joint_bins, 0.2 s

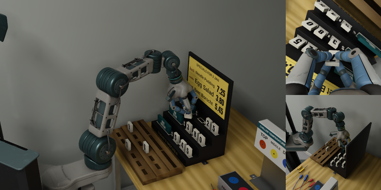R joints 33 -16 12 83 26 66 -87, 600 -297 185, 22 -26 -94, 72 69 -2, 18, tips 0 -18 157, 19 0 157, 0 18 157, -20 0 157. Torso joints 537. Base. Camera -805 -851 1101, 76 42 -49, 49 -87 0

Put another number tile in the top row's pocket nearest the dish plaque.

127 137 149 106 130 125 178 4 128 128 128 128 128 128 128 128 128 128 128 128 128 128 128 128
